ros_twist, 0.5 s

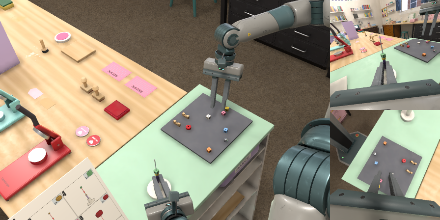R 539 -122 884, -10 30 -95, 94 33 0, 27. L 498 240 867, 81 -47 -34, -51 -86 -2, 9. Base. Camera -4 624 1833, 52 -46 -72, -73 -68 -8

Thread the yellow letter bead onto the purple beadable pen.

right_twist: {linear: {x: 0.007, y: -0.093, z: -0.029}, angular: {x: -0.01, y: 0.00, z: 0.06}}
right_gripper: {position: 0.027}
left_twist: {linear: {x: 0.000, y: -0.001, z: 0.000}, angular: {x: 0.00, y: 0.00, z: 0.00}}
left_gripper: {position: 0.000}
cmd_vel: {linear: {x: 0.000, y: 0.000}, angular: {z: 0.000}}
